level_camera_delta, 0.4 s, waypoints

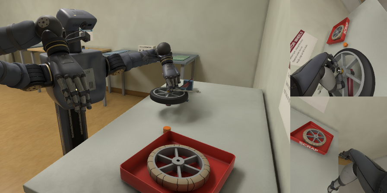R -196 212 547, 0 100 0, 66 0 -75, 96, tips 15 -12 123, 21 106 124, 4 106 125, -13 107 122, -28 104 102. L 124 321 945, 17 98 -2, -9 4 100, 15, tips 17 -25 107, 17 -69 108, 7 -43 71, -10 -41 61, -22 -39 56. Base. Camera 434, 0 35 94, 100 0 0

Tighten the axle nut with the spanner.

R500500500t500500500i500500500r500500500l500500500 L512488502501501501515t498510501i499490499m500499502r500500502l500500502 B500500500
